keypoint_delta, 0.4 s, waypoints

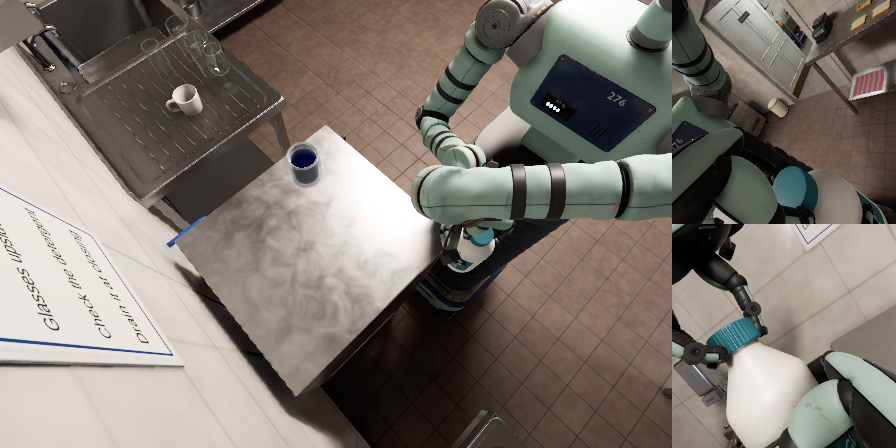R 245 676 218, 46 13 -88, -89 1 -46, 63, tips 16 -10 103, 12 68 106, 1 63 108. L 241 599 228, 8 100 4, -99 8 -10, 31, tips 12 -13 105, 17 -57 106, 3 -55 105. Camera 1891, -4 92 39, 100 4 0

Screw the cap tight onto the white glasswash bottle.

R502499501487500492513498506t495534503i504467491m502477492 L502500498516498524467505465t502471492i500522492m500510496
